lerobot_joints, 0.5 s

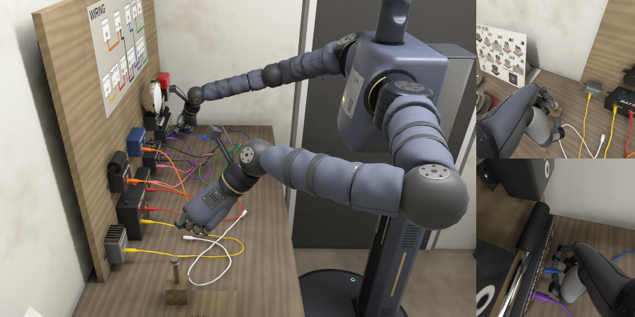R joints 57 38 -64 45 48 -56 121, 706 -441 36, 50 35 -80, -5 -90 -43, 1, tips 17 35 106, 25 56 108, 7 45 62, -10 43 55, -22 42 51. L joints 92 81 -101 121 54 -56 110, 521 338 231, 26 -47 -85, -69 -70 17, 10, tips 17 -29 106, 17 -65 108, 7 -43 74, -10 -40 66, -21 -39 59. Torso joints 754. Base. Camera 417 1005 781, 1 -86 -51, -100 -2 1
{"right_j1.pos": 57.3, "right_j2.pos": 38.0, "right_j3.pos": -64.3, "right_j4.pos": 45.4, "right_j5.pos": 48.0, "right_j6.pos": -56.1, "right_j7.pos": 121.5, "right_grip.pos": 1, "right_thumb_x.pos": 16.7, "right_thumb_y.pos": 34.6, "right_thumb_z.pos": 106.2, "right_index_x.pos": 24.7, "right_index_y.pos": 55.6, "right_index_z.pos": 108.0, "right_middle_x.pos": 6.7, "right_middle_y.pos": 45.0, "right_middle_z.pos": 62.2, "right_ring_x.pos": -9.9, "right_ring_y.pos": 43.3, "right_ring_z.pos": 55.5, "right_little_x.pos": -21.8, "right_little_y.pos": 41.8, "right_little_z.pos": 50.6, "left_j1.pos": 91.5, "left_j2.pos": 81.0, "left_j3.pos": -101.0, "left_j4.pos": 120.9, "left_j5.pos": 53.6, "left_j6.pos": -56.4, "left_j7.pos": 110.2, "left_grip.pos": 11, "left_thumb_x.pos": 17.0, "left_thumb_y.pos": -29.1, "left_thumb_z.pos": 106.5, "left_index_x.pos": 17.4, "left_index_y.pos": -65.1, "left_index_z.pos": 108.1, "left_middle_x.pos": 6.6, "left_middle_y.pos": -43.4, "left_middle_z.pos": 74.1, "left_ring_x.pos": -10.1, "left_ring_y.pos": -40.4, "left_ring_z.pos": 65.8, "left_little_x.pos": -21.1, "left_little_y.pos": -38.7, "left_little_z.pos": 59.3, "t1.pos": 753.8, "forward.pos": 0.0, "left.pos": 0.0, "turn_left.pos": 0.0}

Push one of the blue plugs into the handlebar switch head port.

{"right_j1.pos": 57.6, "right_j2.pos": 37.3, "right_j3.pos": -64.3, "right_j4.pos": 44.5, "right_j5.pos": 48.1, "right_j6.pos": -55.8, "right_j7.pos": 121.1, "right_grip.pos": 0, "right_thumb_x.pos": 18.7, "right_thumb_y.pos": 42.1, "right_thumb_z.pos": 103.4, "right_index_x.pos": 19.9, "right_index_y.pos": 49.0, "right_index_z.pos": 104.9, "right_middle_x.pos": 6.8, "right_middle_y.pos": 44.3, "right_middle_z.pos": 63.0, "right_ring_x.pos": -10.1, "right_ring_y.pos": 42.8, "right_ring_z.pos": 55.6, "right_little_x.pos": -21.1, "right_little_y.pos": 40.9, "right_little_z.pos": 51.3, "left_j1.pos": 91.5, "left_j2.pos": 80.9, "left_j3.pos": -101.0, "left_j4.pos": 120.8, "left_j5.pos": 53.6, "left_j6.pos": -56.4, "left_j7.pos": 110.2, "left_grip.pos": 11, "left_thumb_x.pos": 17.0, "left_thumb_y.pos": -29.0, "left_thumb_z.pos": 106.5, "left_index_x.pos": 17.3, "left_index_y.pos": -64.8, "left_index_z.pos": 108.1, "left_middle_x.pos": 6.6, "left_middle_y.pos": -43.5, "left_middle_z.pos": 74.3, "left_ring_x.pos": -10.1, "left_ring_y.pos": -40.4, "left_ring_z.pos": 65.1, "left_little_x.pos": -20.8, "left_little_y.pos": -38.8, "left_little_z.pos": 59.4, "t1.pos": 753.8, "forward.pos": 0.0, "left.pos": 0.0, "turn_left.pos": 0.0}
